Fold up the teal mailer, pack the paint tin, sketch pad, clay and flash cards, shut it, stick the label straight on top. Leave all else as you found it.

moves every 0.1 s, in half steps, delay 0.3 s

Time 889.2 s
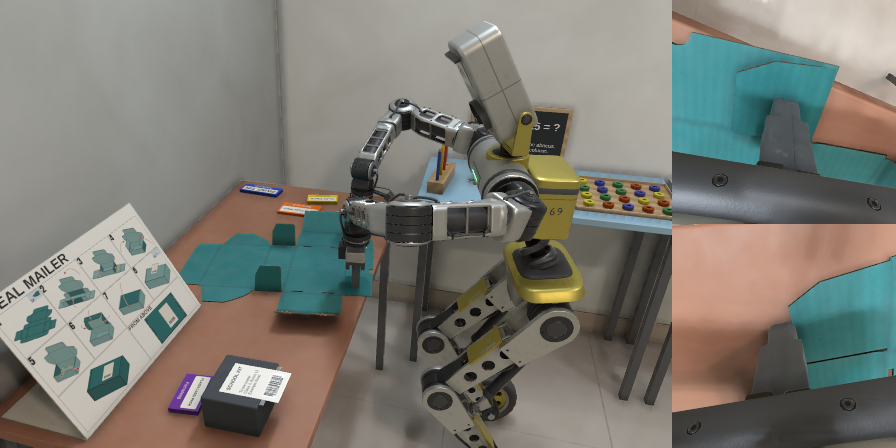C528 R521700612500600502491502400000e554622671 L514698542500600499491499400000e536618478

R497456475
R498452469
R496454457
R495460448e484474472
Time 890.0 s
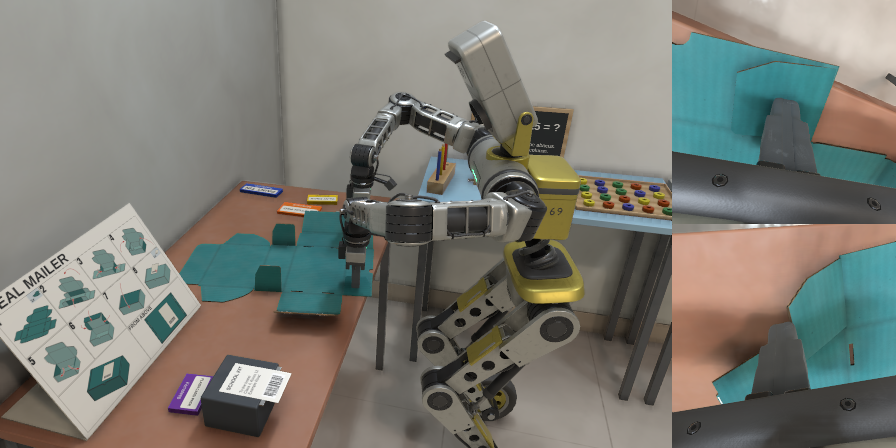C528 R520685604500600502491502400000e551614665 L514698542500600499491499400000e535618478

R495536439
R495548450
R496548468
R497540481
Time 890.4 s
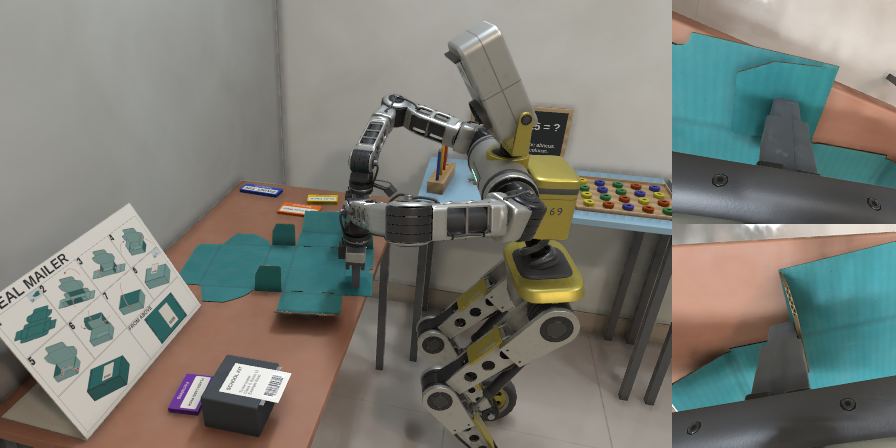C528 R519688590500600500491500400000e543617654 L514698542500600500491500400000e536618478

R499528491 L500508500
R499516497 L500504500
hold
R500506500
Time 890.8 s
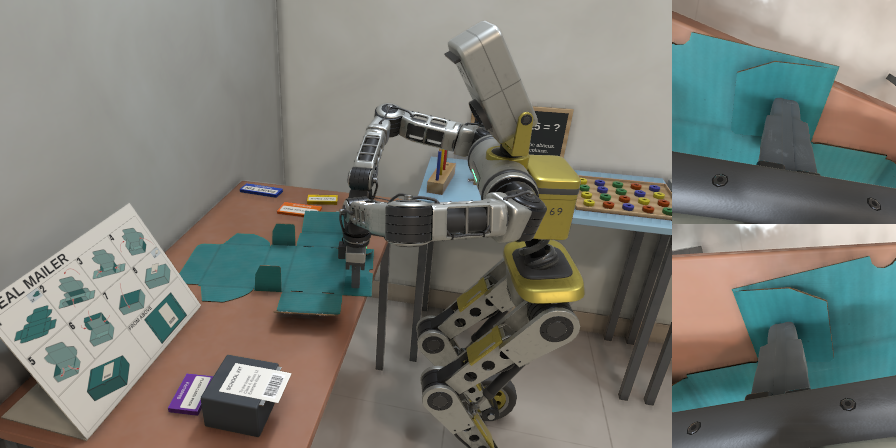C528 R518697583500600500491500400000e540621649 L514698542500600500491500400000e536618478

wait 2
R496486509 L498484499500498500500
R495464517500498500500 L497464497
R497446527e517466527 L498446484e517472481
R502442538e522464535 L498442467e528468468
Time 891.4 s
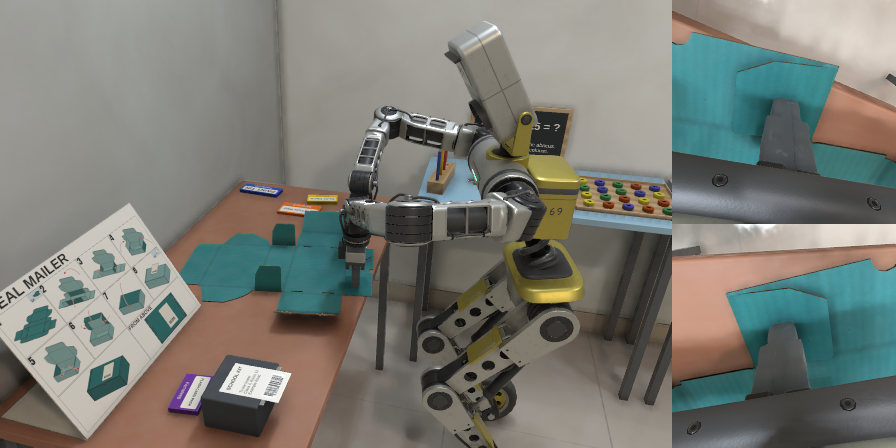C528 R518698583500600500491500400000e541621649 L514698542500600500491500400000e536617477

R505444556e533470552 L495442444
R503448571501502498500e538476559 L491450432
R487456553500516500500 L482470454501500503500
R470466525499530502500 L470492483500500504500
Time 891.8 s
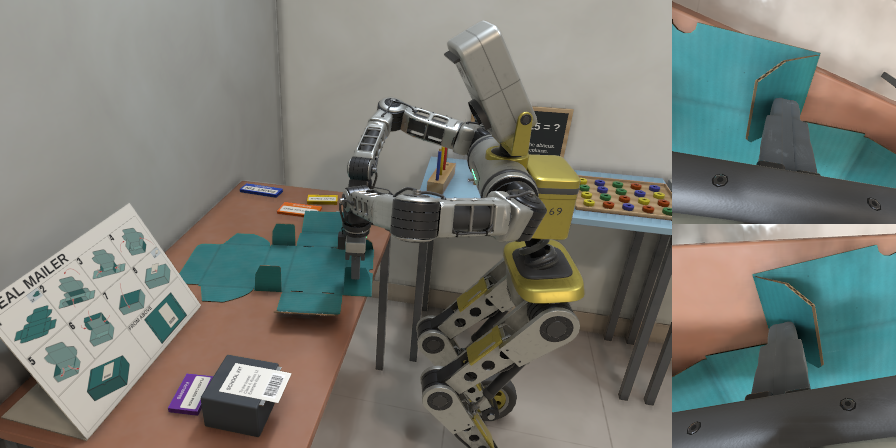C528 R518687590500600500492500400000e546615657 L514686537500600500492500400000e541612471

R459476509499536502500 L461504499500500506500
R455484505497538501500 L462504502500500506500
R452490502497538501500 L462502502500500506500
R451496499499538502540 L462502502501500507500
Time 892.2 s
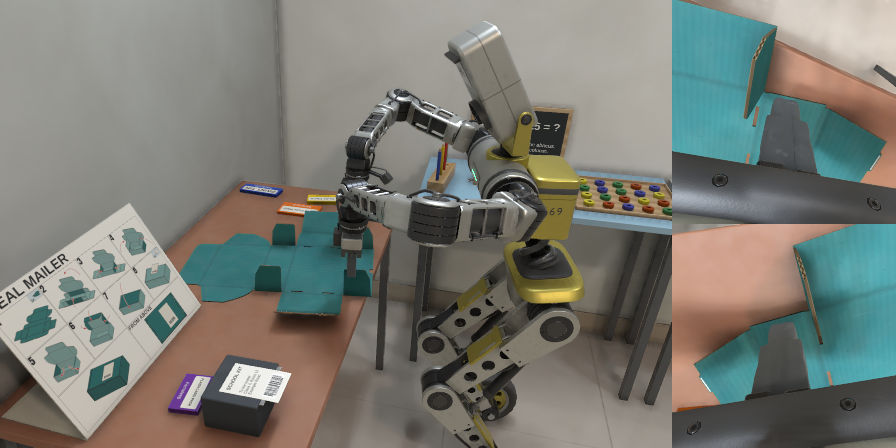C528 R514678600499600499478499403000e549611662 L509681529498600500492500400000e544611467

R450498497499538502540 L463504506501500507500
R450498497498538504540 L466504510501500507500
R451498497498536504540 L469504518499500508500
R451500497498536504540 L474506522499500508500
